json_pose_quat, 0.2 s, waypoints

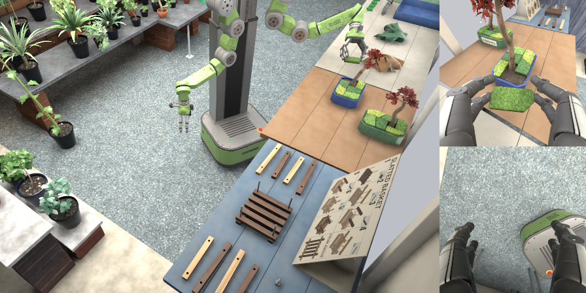R 120 -439 543, 0 0 -100, -86 51 0, 126, tips 18 -74 147, 18 74 147, -18 74 147, -18 -74 147. L 476 399 972, 67 -46 -58, -57 -82 -1, 58, tips 18 37 147, 18 -37 146, -18 -44 147, -18 45 147. Base. Camera 1456 -923 1854, -60 32 -73, 46 89 2
{"right": {"position": [0.120, -0.439, 0.543], "rotation": [0.000, 0.497, -0.868, 0.001], "gripper": 0.126, "thumb": [0.018, -0.074, 0.147], "index": [0.018, 0.074, 0.147], "middle": [-0.018, 0.074, 0.147], "ring": [-0.018, -0.074, 0.147]}, "left": {"position": [0.476, 0.399, 0.972], "rotation": [0.133, 0.848, -0.267, 0.438], "gripper": 0.058, "thumb": [0.018, 0.037, 0.147], "index": [0.018, -0.037, 0.146], "middle": [-0.018, -0.044, 0.147], "ring": [-0.018, 0.045, 0.147]}, "base": [0.000, 0.000, 0.000]}

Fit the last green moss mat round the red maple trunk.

{"left": {"position": [0.515, 0.365, 0.951], "rotation": [0.175, 0.819, -0.347, 0.423], "gripper": 0.059, "index": [0.018, -0.038, 0.146], "middle": [-0.018, 0.000, 0.135], "ring": [-0.018, 0.000, 0.135]}}
